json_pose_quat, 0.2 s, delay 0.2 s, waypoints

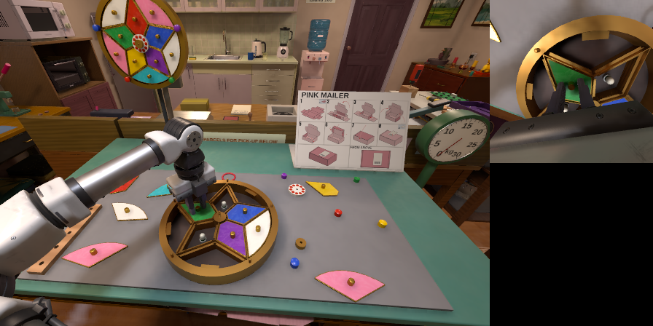R 637 165 920, 0 0 -100, 71 -70 0, 24. Base. Head 4 35. Camera 258 6 1341, 82 6 -57, 7 -100 0
{"arm": {"position": [0.637, 0.165, 0.920], "rotation": [0.001, -0.922, -0.388, -0.002], "gripper": 0.024}, "base": [0.000, 0.000, 0.000], "head": [0.069, 0.610]}

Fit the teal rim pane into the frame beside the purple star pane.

{"arm": {"position": [0.655, 0.186, 0.950], "rotation": [0.001, -0.919, -0.394, -0.003]}, "head": [0.055, 0.616]}
